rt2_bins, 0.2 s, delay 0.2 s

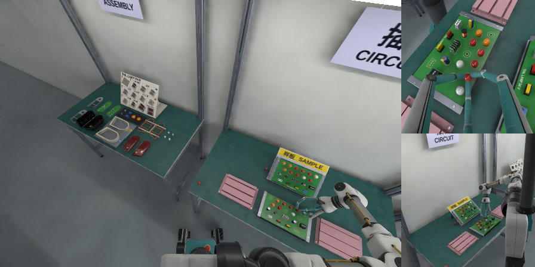R 279 -605 794, -1 52 -86, 87 -41 -27, 13, tips 0 -13 198, 13 5 199, -10 6 196. Base. Camera 72 -15 1881, 59 1 -81, 0 -100 -1

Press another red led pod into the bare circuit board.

0 128 129 126 128 117 128 195 128 128 128 127 128 127 128 127 127 128 128 128
